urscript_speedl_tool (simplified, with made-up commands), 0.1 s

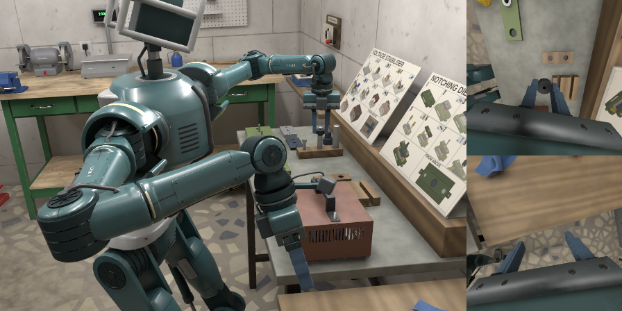R 94 471 621, 28 94 -20, 3 -21 -98, 80. L 256 478 1339, 0 100 1, 99 0 -17, 26. Base. Camera 1524, -2 38 92, 100 4 0

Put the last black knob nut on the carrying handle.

right: speedl(in_tool([0.000, 0.000, 0.000, 0.00, 0.00, 0.00]), a=5)
right: rq_move(70)
left: speedl(in_tool([-0.270, 0.025, 0.003, -0.04, 0.02, 0.16]), a=5)
left: rq_move(209)
set_base([0.000, 0.000, 0.00])
